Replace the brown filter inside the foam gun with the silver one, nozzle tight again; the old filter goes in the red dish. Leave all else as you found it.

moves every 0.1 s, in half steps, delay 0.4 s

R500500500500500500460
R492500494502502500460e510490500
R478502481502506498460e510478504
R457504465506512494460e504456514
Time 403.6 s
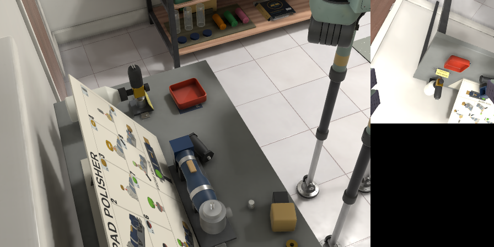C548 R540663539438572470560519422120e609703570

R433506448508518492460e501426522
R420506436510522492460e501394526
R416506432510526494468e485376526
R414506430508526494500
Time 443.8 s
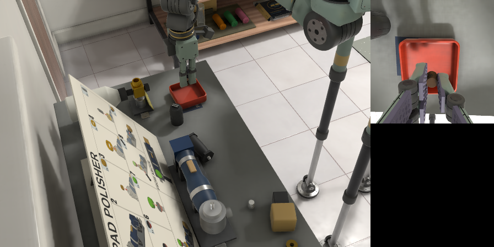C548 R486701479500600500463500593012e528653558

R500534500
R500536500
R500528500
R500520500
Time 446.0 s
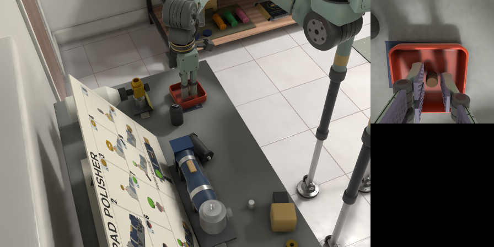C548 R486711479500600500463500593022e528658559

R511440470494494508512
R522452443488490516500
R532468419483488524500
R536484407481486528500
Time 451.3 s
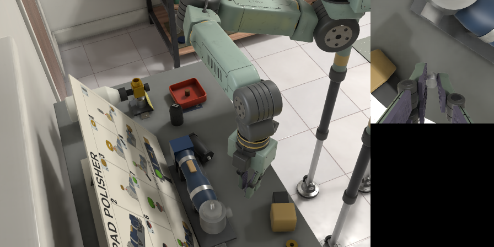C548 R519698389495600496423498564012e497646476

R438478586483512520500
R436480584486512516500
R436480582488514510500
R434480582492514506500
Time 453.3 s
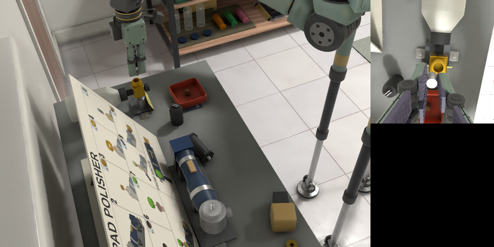C548 R455680469495600496460502592012e512647539

hold
R500502500
R500508500500500502500
R500514500
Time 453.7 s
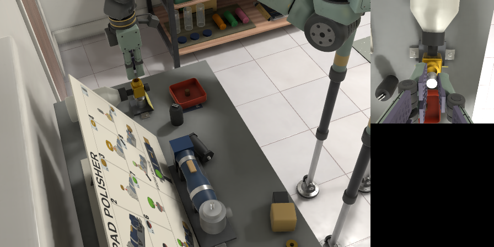C548 R453684471501600500463500593012e511645536

R500516500498500502500
R500514500
R500512500
R500514500
R500516500
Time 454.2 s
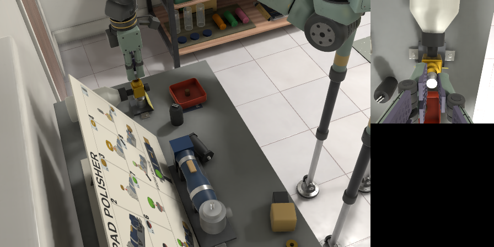C548 R453686471500600500463500593012e511646537

R500516500
hold
hold
R500514500
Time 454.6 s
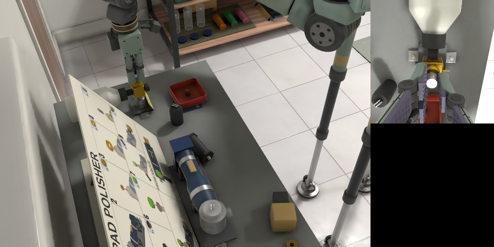C548 R453688471499600499463500593012e511647538

R500516500
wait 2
R500510500500500500515
R500504500
R500502500
R500496500
R500484500
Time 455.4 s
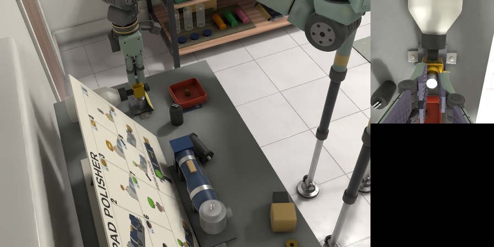C548 R453689471499600499463500593012e511648538

R502470498
R512460492500498500500
R526458485500496500529
R553474469502494498500
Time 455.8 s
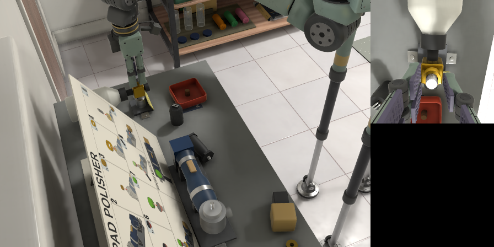C548 R453690471499600499463500593027e511648538

R573492456502494498500
R585506448500492500500
R585516448500490500500
R571536458500490498500
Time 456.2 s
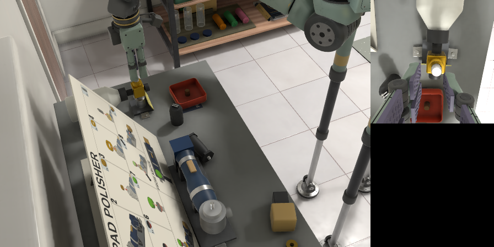C548 R456682469499600499462500592028e512644537

R551554469500490498500
R526556485498492498500
R510544494
R502526498500498498500
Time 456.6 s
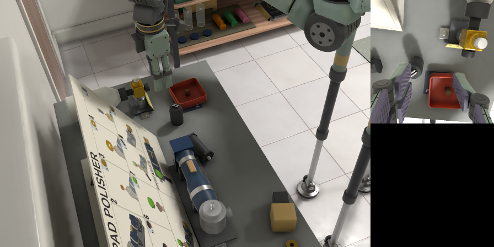C548 R472682459499600500456499590056e512642537

hold
R500500500
hold
R500502502500500500493
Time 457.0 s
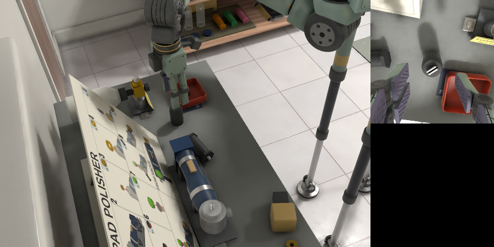C548 R479692454500600500452500588056e511647537

R500518500
R500536500
R500556500
R500566502
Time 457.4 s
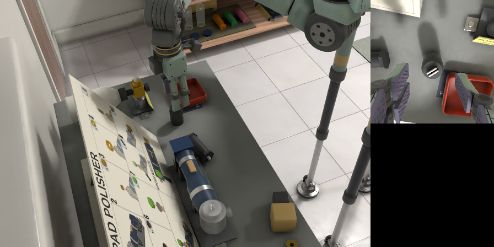C548 R479694454500600500451500587056e511648537

R500562502
R500546500
R500526498
hold
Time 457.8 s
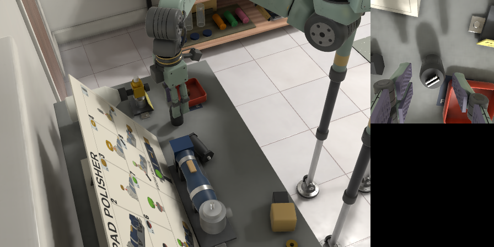C548 R479703454500600501451500587050e510651538

hold
R500498502498500500476
hold
R500500500500500500500
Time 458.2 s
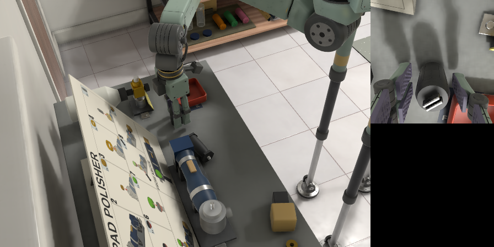C548 R479711454500600500451500587050e509656539

hold
hold
hold
hold
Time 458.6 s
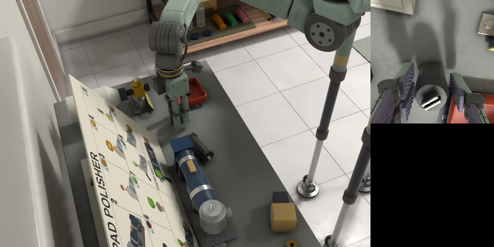C548 R479711454500600500451501587040e510656539

hold
R500500500500500500490
hold
hold
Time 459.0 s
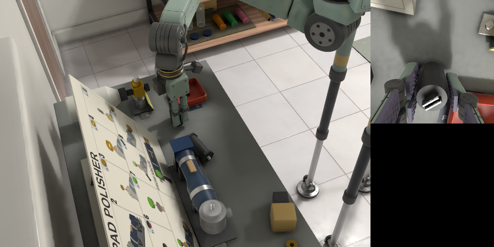C548 R479711454500600500451500587033e510656539

hold
hold
R500482500
R500460500500498500500
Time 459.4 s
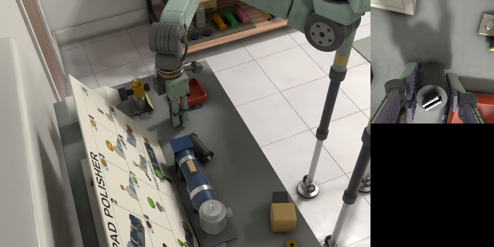C548 R479711454500600500451500587033e510656539

R500428500500496500500
R500404500500494500500
R496392504500494500500e510444488
R488392508500494500500
R467402519500494500500
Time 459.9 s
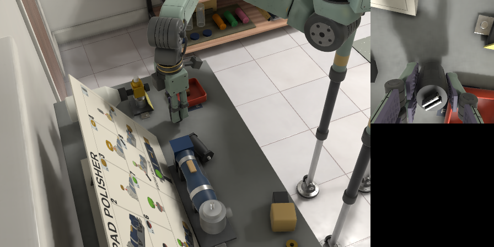C548 R479705454500600500450500587033e510654539

R449428531500494500500
R427458544500494500500
R415488550502494500500
R419504548502494500500
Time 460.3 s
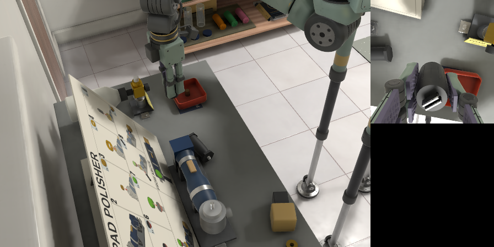C548 R477683455500600499447500585033e512644537

R431512538
R453524527500496502500
R474532515
R490524506
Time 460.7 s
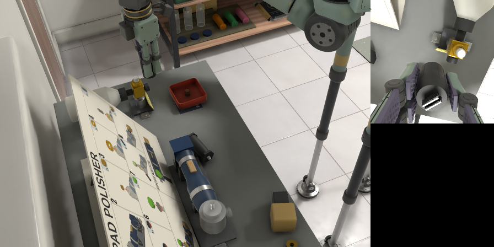C548 R462675465501600500443501582033e512642535

hold
hold
R500500500
R500502500
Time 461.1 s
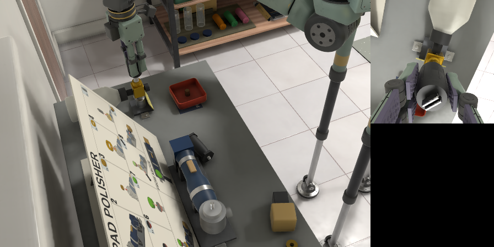C548 R454680470501600500441501581033e510645535

R500512500500496500500
R500522500500494500500
R500522500500494500500
R500518500500496500500
R500516500
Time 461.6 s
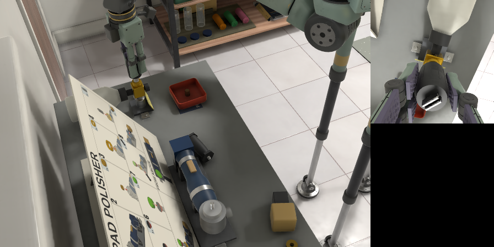C548 R454680470500600500441500581033e510646536

R500516500
R500514500
R500512500
R502508500
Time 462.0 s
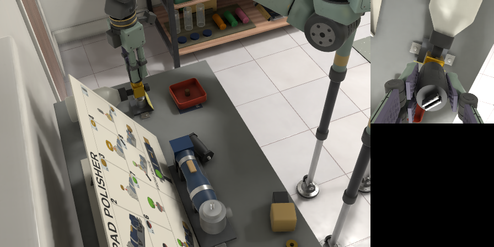C548 R454685470500600500438500578033e510648537

hold
hold
R500506500500546500500
R500506500500592500500
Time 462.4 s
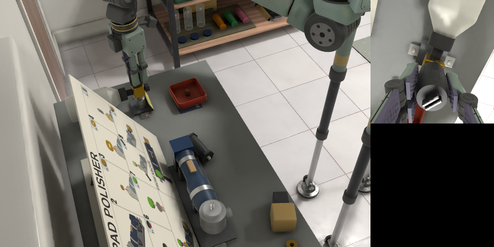C548 R453688471500600500438500578033e510649537

R500506500498612500500
R500506500498612500500
R500506500498614500500e510474502
R500506500498614500500
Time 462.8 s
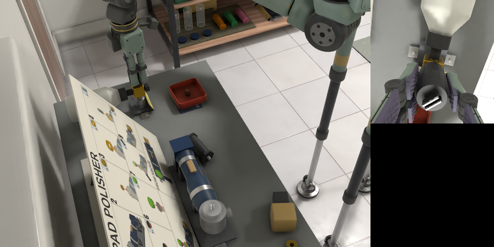C548 R453688471500600500456500590033e510649537

R500506500498614500500
R500506500500612500500
R500506500500616500500
R500506500500616500500
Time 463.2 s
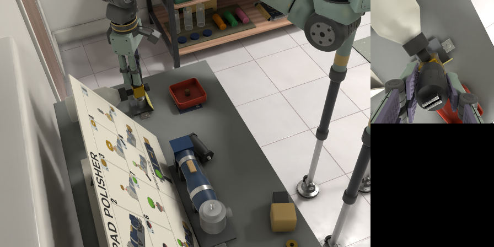C548 R453688470500600500535500594033e512644537

R500506500500614500500e504496502
R500506500500614502500
R500506500500614502500e500504504
R500506502500614502500e498508504
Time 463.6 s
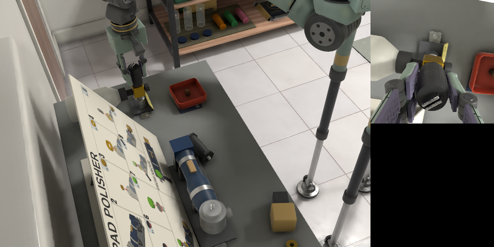C548 R453688470500600500592500538033e514639536

R500506502500616502500
R500506502500614500500e500504502
R500506502500614500500
R500506502500616500500e502498502
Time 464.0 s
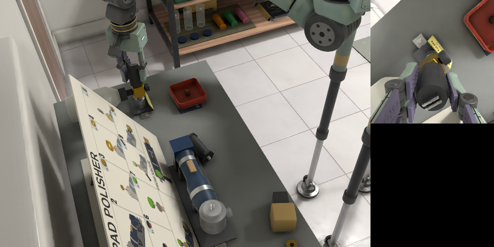C548 R453688470500600500591500458033e514637536

R500506502502618500500e498506502
R500506502502616500500
R500506502500614500500e498508502
R502506502500614500500e498506502
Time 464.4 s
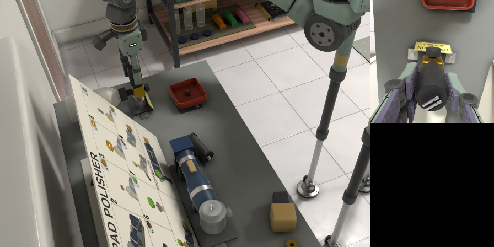C548 R453688470500600500532500405033e514637536

R502506502502616500500e500500500
R502506502500616500500e498502500
R502506502500616500500
R502506502500614498500
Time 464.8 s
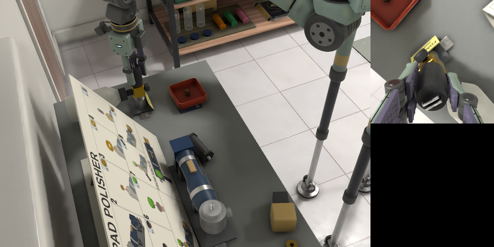C548 R453688470500600500452500412033e514637536

R502506500500616498500e502494498
R502506500500608498500e498508502
R502506500500568498500
hold
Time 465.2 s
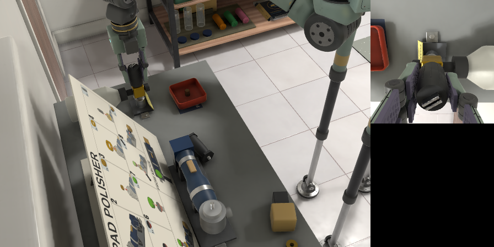C548 R453688470500600500403500476033e515637536

R502506500500506498500
hold
hold
R502504500500500498510
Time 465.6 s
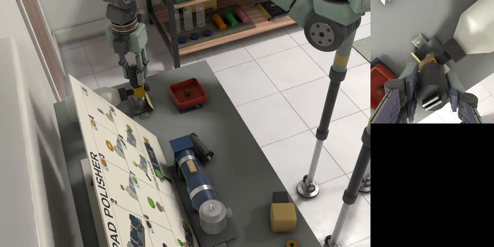C548 R453688470500600500407500536033e515636536

R502502500
hold
R500498500500492500500
R500498500500452500500
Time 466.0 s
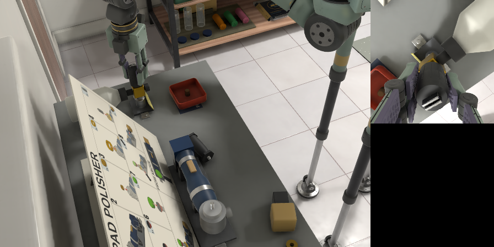C548 R453688470500600500407500537033e515635536

R500500500500412500500
R498500500500392500500
R500500500500388500500e488534506
R500500500500386500500
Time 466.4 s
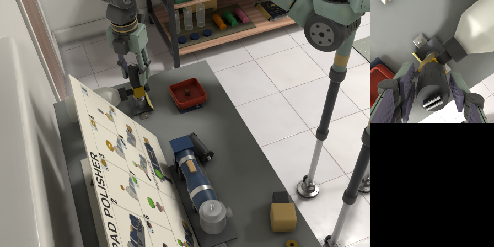C548 R454688471500600500405500531043e515636536

R500502500500386500500
R500500500500388500500
R500500500500384500500
R500500500500386500500
